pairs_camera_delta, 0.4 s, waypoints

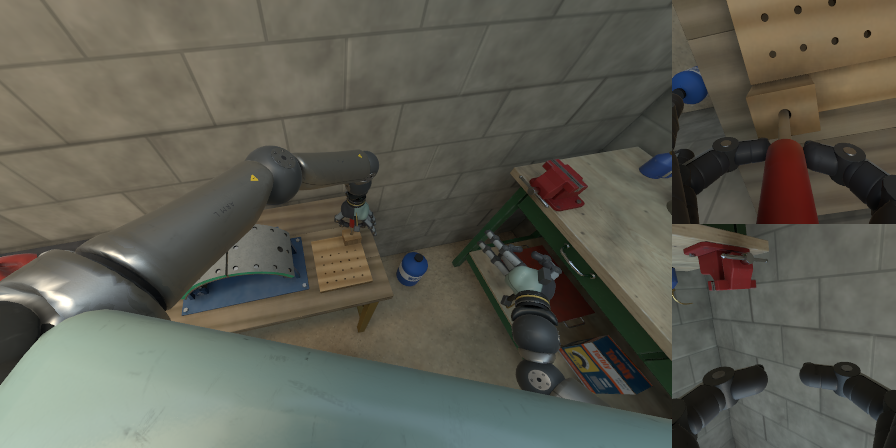R 493 67 631, 42 -66 63, -91 -34 25, 21, tips 0 -20 129, 23 101 131, 0 18 131, -23 103 129. L 62 9 889, -1 56 83, -100 -6 3, 19, tips 0 21 129, 23 -79 145, 0 -16 132, -23 -78 145. Base. Head 10 56. Camera 1648, 0 -56 -83

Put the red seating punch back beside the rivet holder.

R: position x=+0 y=+0 z=+0 rotation rx=-0.1 ry=+0.1 rz=+0.0 grip=+1 thumb thumb_x=+0 thumb_y=+0 thumb_z=+0 index index_x=+0 index_y=+2 index_z=-2 middle middle_x=+0 middle_y=+0 middle_z=+0 | L: position x=-2 y=+0 z=+1 rotation rx=+0.1 ry=+0.0 rz=+0.0 grip=-15 thumb thumb_x=+0 thumb_y=-4 thumb_z=-3 index index_x=+0 index_y=+0 index_z=+0 middle middle_x=+0 middle_y=+8 middle_z=-6 ring ring_x=+0 ring_y=+0 ring_z=+0 | base forward=+0 left=+0 turn_left=+0.0
